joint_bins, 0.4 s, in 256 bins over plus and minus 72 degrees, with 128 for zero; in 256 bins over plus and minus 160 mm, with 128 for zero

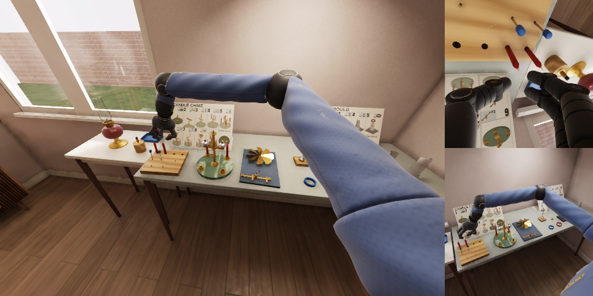R joints 102 8 -95 83 -64 -10 82, 921 233 944, 45 30 -84, 3 94 35, 24, tips 0 -24 176, 15 23 178, -15 22 178. Torso joints 542. Base. Head -7 34. Camera 145 -13 1376, 82 -10 -57, -12 -99 0

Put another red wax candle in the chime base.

127 127 128 127 129 127 128 40 128 128 128 128 128 128 128 128 128 128 128 128 128 128 128
